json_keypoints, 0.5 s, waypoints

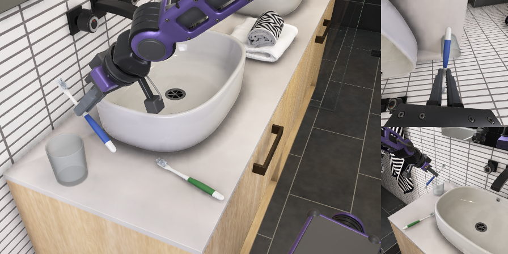R 685 196 171, 66 11 -75, 0 99 14, 8. Camera 177 585 602, 44 -65 -62, -83 -56 0
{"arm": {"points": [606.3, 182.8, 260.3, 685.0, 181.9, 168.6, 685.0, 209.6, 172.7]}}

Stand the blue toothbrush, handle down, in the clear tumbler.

{"arm": {"points": [655.4, 198.3, 248.0, 763.9, 219.6, 200.3, 759.3, 238.9, 202.8]}}
